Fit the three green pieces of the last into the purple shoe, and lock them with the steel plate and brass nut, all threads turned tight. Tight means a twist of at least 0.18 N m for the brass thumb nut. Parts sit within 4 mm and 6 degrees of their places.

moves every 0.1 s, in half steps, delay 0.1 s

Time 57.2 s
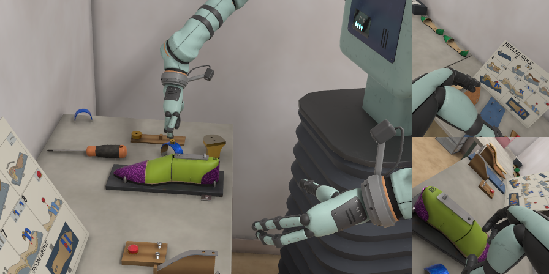C529 R488671564500600500479500402026t513512591i513566591m505536562e537592631 L533617414442536573567469568081t513510603i518411604m503411605e642621413

R429522598501530502500
R431524594503528501500e496518488
R439530583503526501500e489526479
R448534570501522502500e488532472
R465530550501516502500
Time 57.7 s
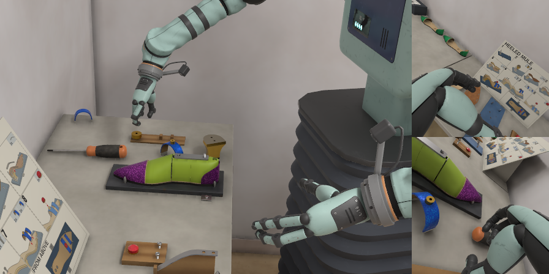C529 R469678590501600499453500412026t513512591i513566591m505536562e537597629 L533617414442536573567470568081t513510603i518411604m503411605e642621413

R477522530503510501500
R489510514
R499500503501502502500
hold
hold
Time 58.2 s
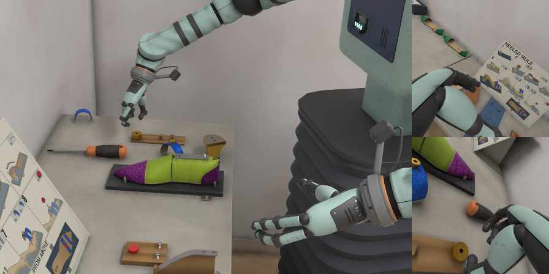C529 R463683598500600500446500416026t513512591i513566591m505536562e535602624 L533617414442536573567469568081t513510603i518411604m503411605e642621413

hold
hold
R501506502500508500500
R502514504500518500500
R505520504500526500500
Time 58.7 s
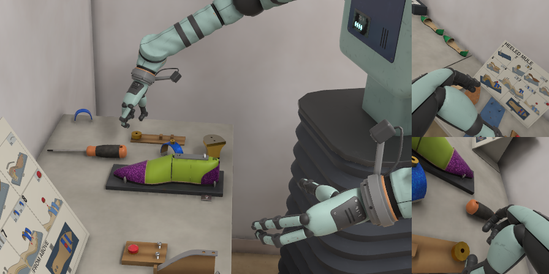C529 R463684598500600500442500419026t513512591i513566591m505536562e535602624 L533617414442536573567469568081t513510603i518411604m503411605e642621413

R506522503500528500500
R506524503501522502500
R504522503501514502500t500503500i500497500
R501522502500508500500t501505500i501495500
R501520502
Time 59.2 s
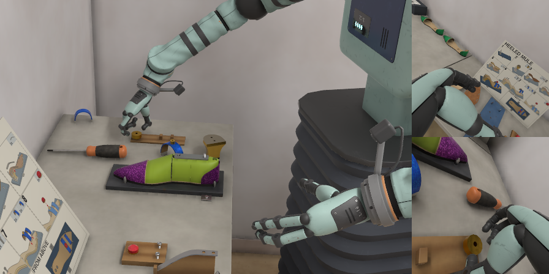C529 R464691599500600500427500432025t513513591i513565592m505536562e537605624 L533617414442536573567470568081t513510603i518411604m503411605e642621413

R502510499i501495500
Ri500495500
Rt500501500i500495500
Rt500502500i500495500
Rt500504500i500495500
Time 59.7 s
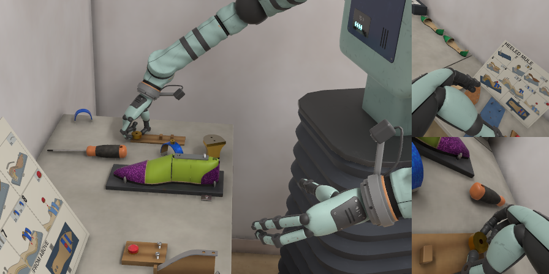C529 R464694599500600500427500432016t514518591i514558592m505536562e537607622 L533617414442536573567469568081t513510603i518411604m503411605e642621413

Ri500499500
Rt500501499i500498499
Rt500503498i501496498m500500498
Rt500505498i501493497m500500497
hold
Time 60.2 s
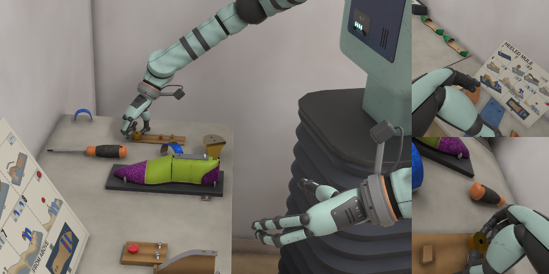C529 R464694599500600500427500432014t514520590i514556592m505536561e537607622 L533617414442536573567469568081t513510603i518411604m503411605e642621413

Rt500506498i501492497m500500497
Rm500500497
hold
Rm500500497
hold
hold
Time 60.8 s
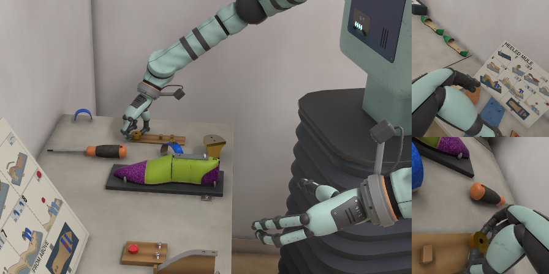C529 R464694599500600500427500432013t514521591i514556592m505536556e537607622 L533617414442536573567469568081t513510603i518411604m503411605e642621413

Rm500500498
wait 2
R502474499m500501499
R502454499500498500500
R508446494500486500500
R517444485500470500500
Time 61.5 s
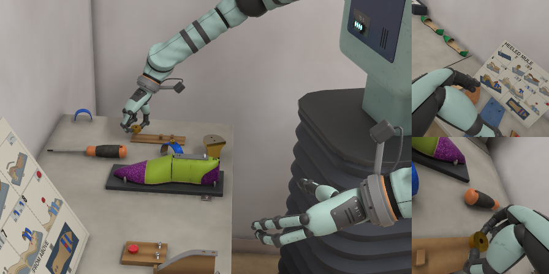C529 R464688599500600500428500431013t514521591i514556592m505537553e538603626 L533617414442536573567469568081t513510603i518411604m503411605e642621413

R523452475500454500500e497478513
R526464468500440500500e491490500
R529470465499434498500e486498491
R531476464499432498500e483502484
R532480466499430498500e478502480
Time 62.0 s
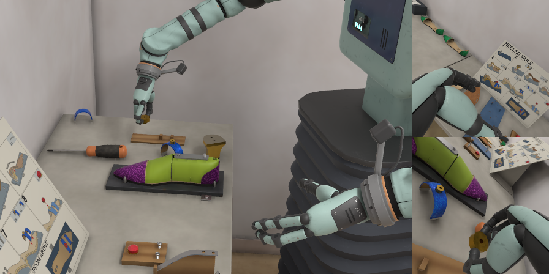C529 R471678591500600501471501404013t514521591i514556592m505537553e537598628 L533617414442536573567470568081t513510603i518411604m503411605e642622413

R531482464500430500500e475502477
R531486464500432500500e473504474
R531486464499432498500e472502472
R531486464499430498500e471502470
R532486466499430498500e473502469
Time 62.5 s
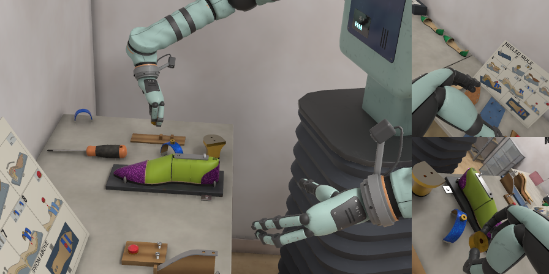C529 R479674582500600500535501406013t514521591i514556592m505537553e531598622 L533618414442536573567469568081t513510603i518411604m503411605e642621413

R534488465499430498500e475500468
R533488463500432500500e475498468
R531488464500432500500
R532488466500432500500
R532488466500432500500
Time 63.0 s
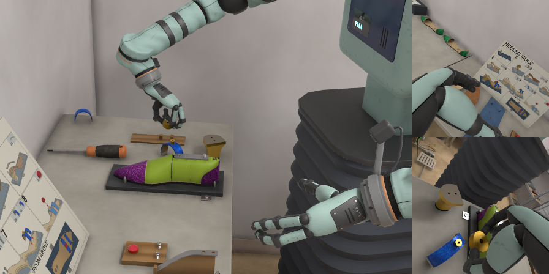C529 R487671572499600500586500448013t514521591i514556592m505537553e524598614 L533617414442536573567469568081t513510603i518411604m503411605e642621413

R532488466501432497500
R532486466502432499500
R532488466500432500500
R532490466499434498500
R532490466500434500500
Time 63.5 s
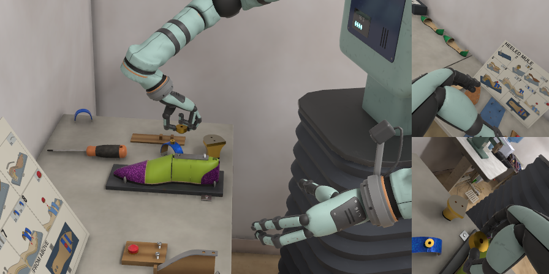C529 R496669562500600500599500512013t514521591i514556592m505537553e519598606 L533618414442536573567469568081t513510603i518411604m503411605e642621413

R533492467500432500500
R533494467500432500500
R533498467500434500500
R533500467500436500500
R528502472500440500500
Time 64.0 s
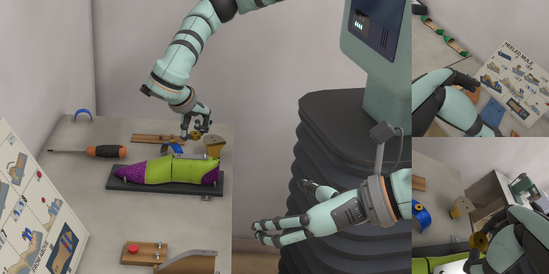C529 R504668553500600500571500570013t514521591i514556592m505537553e515599597 L533618414442536573567469568081t513510603i518411604m503411605e642621413

R524502476500448500500
R519502481500462500500
R514502488500476500500
R507500496500488500500
hold
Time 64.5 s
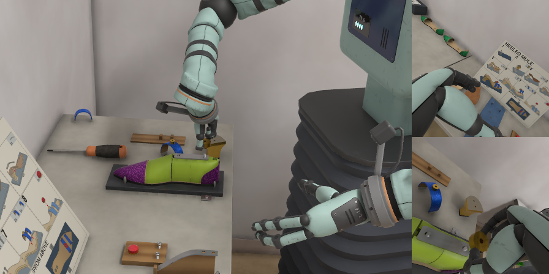C529 R509670547500600500539500592013t514521591i514556592m505537553e514601591 L533618414442536573567469568081t513510603i518411604m503411605e642621413

hold
hold
hold
R502498504
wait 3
R501510502
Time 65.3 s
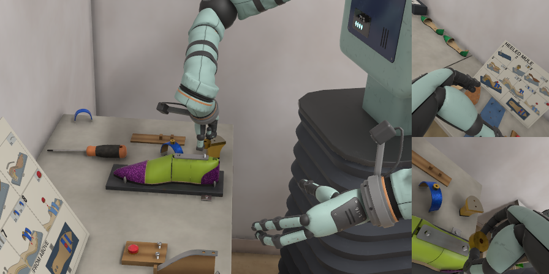C529 R509670547500600500539500592013t514521591i514556592m505537553e514602591 L533618414442536573567469568081t513510603i518411604m503411605e642621413

R501520502
R501518502
R501512502
R501508502
R501506502
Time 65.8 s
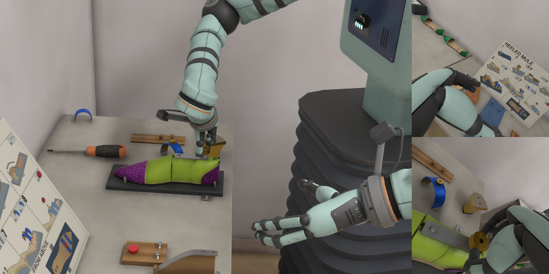C529 R509674547500600500539500592013t514521591i514556592m505537553e516605590 L533618414442536573567469568081t513510603i518411604m503411605e642621413

hold
R501500502
hold
hold
R501498502500524500500t500504499
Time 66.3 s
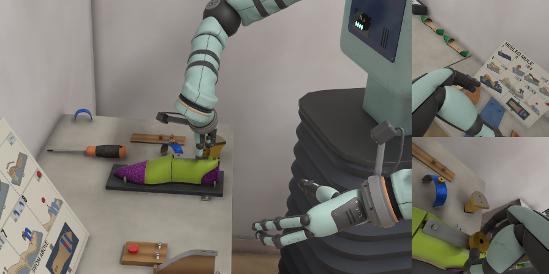C529 R509675547500600500539500592013t514521591i514556592m505537553e516606590 L533618414442536573567469568081t513510603i518411604m503411605e642621413

R501498502500550500500
R501498502498572501500t500501500i501494498e503502514
R501498502498588501500t500503499
R502498504500596500500i501493497
R501498502500598500500t500505498i501492497
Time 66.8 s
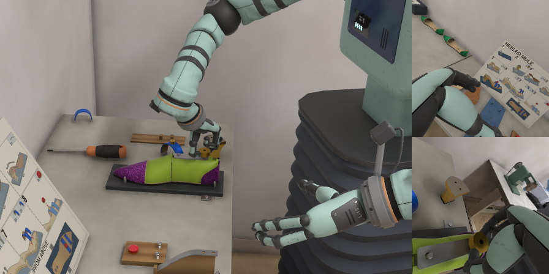C529 R509675547500600500585500552013t514520591i514556592m505537553e517606593 L533618414442536573567469568081t513510603i518411604m503411605e642621413

R499498503497598499500i502492496
R500498504497598499500t501506497i502491496
R500498504500598500500t501507497
R499498503500598500500
R500498504498598501500e556512565
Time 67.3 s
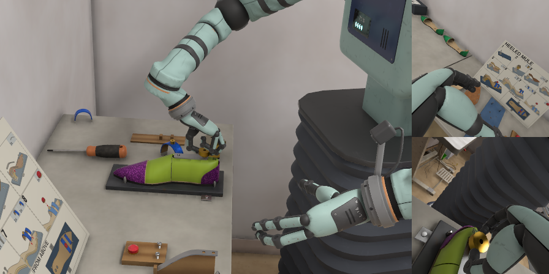C529 R509675547500600501592500462013t513521591i515556592m505537553e524607606 L533618414442536573567469568081t513510603i518411604m503411605e642621413

R500498504498598501500
R502498504500598500500
R502498504500598500500
R502498504499598503500
R502498504499598503500e562508542
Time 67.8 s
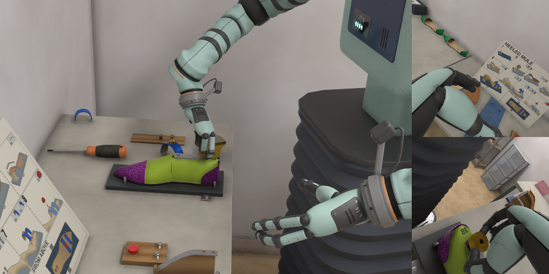C529 R509676547501600501523501403013t513521591i515556592m505537553e539608623 L533618414442536573567469568081t513510603i518411604m503411605e642621413

R504498503498598501500
R505498502498596501500e585550508
R505498502500596500500
R503498501501598502500e611592454
R501498502501600502500
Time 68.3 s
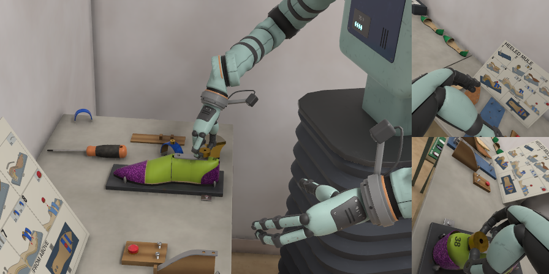C529 R509676547501600500436501423013t514521591i515556592m505537553e559618627 L533617414442536573567470568081t513510603i518411604m503411605e642621413

R502498504501600502500
R501498502502600504500
R501498502503596501500t501505498i501493497
R501498502502578499500t500502499i500497499
R501498502503554501500t500499500i500501500e524518425
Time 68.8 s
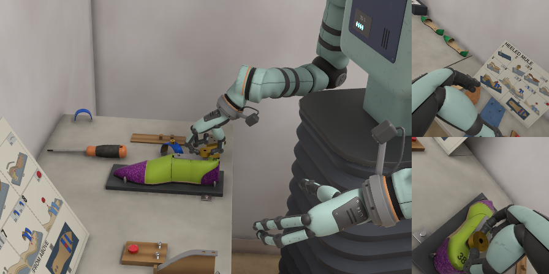C529 R509676547501600499400501504013t514521591i515556592m505537553e586640599 L533617414442536573567470568081t513510603i518411604m503411605e642621413

R501498502503528501500t500498500
Rt500497500i500502500
Rt500497500i500502500
Rt499496500i499504500
Rt499498500
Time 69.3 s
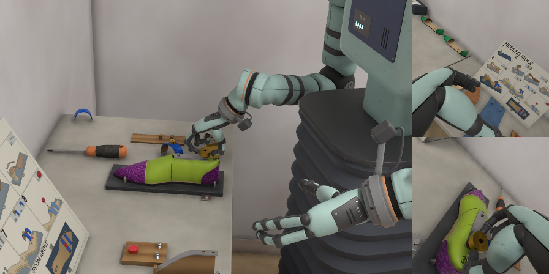C529 R509676547500600500403500522018t514518591i515559592m505537553e589643589 L533617414442536573567470568081t513510603i518411604m503411605e642621413

Rm500499504
Rt500501500m500499506
Rm500499506
R498498501m500500505
R496498502m500500504
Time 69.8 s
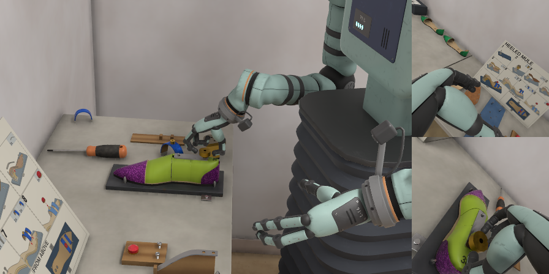C529 R509676547500600500402500522019t513517591i514562592m505536559e589643589 L533617414442536573567469568081t513510603i518411604m503411605e642621413

hold
hold
hold
R499498503500486500500
R499496503500466500500e478488558
R498496501500438500500
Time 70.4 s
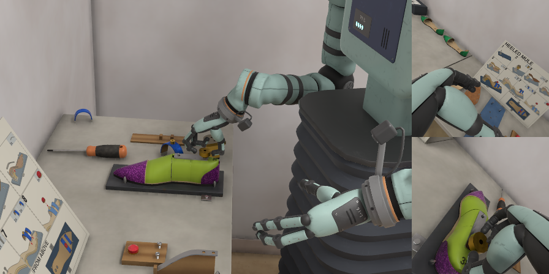C529 R509676547500600500402500518019t513517591i514562592m505536562e588642591 L533618414442536573567469568081t513510603i518411604m503411605e642621413

R498496501498412501500
R498498501497402499500
R498498501499400498500
R500498500499400498500
R499496498499400498500
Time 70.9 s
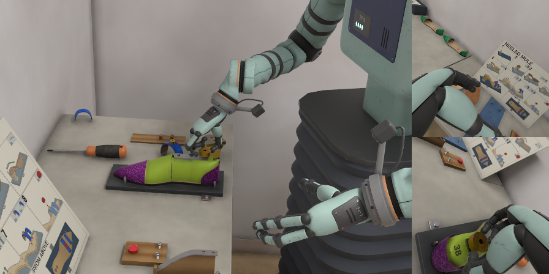C529 R509676547499600501418500442019t513517591i514562592m505536562e570628620 L533617414442536573567470568081t513510603i518411604m503411605e642621413

R498496501499400498500
R496496502498402496500e398418508
R496494502496404497500
R499494498497402499500
R501496497499400498500
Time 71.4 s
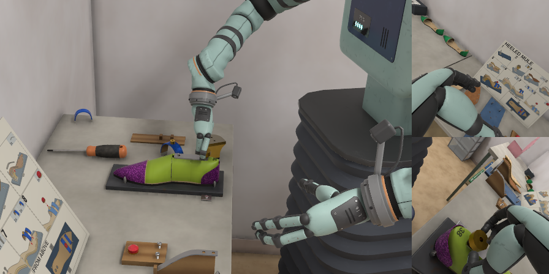C529 R508676547500600501499501400019t513517591i514562592m505536562e542605627 L533617414442536573567470568081t513510603i518411604m503411605e642621413

R503496496499398498500
R502496499499400498500
R502496499500400500500
R504496498500400500500
R504496498502400499500
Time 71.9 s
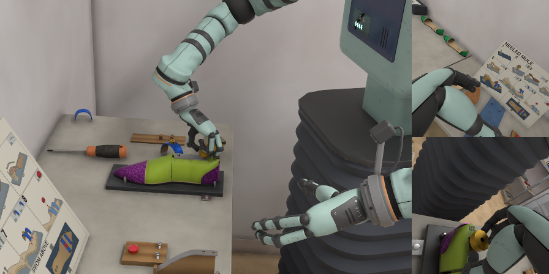C529 R509676547500600500581500442019t513517591i514562592m505536562e527605613 L533618414442536573567469568081t513510603i518411604m503411605e642621413

R502496499503400501500
R502496499501400502500
R503496501500400500500
R503496501500402500500t501503500i500497500
R503498501501418502500t501505500i500495500
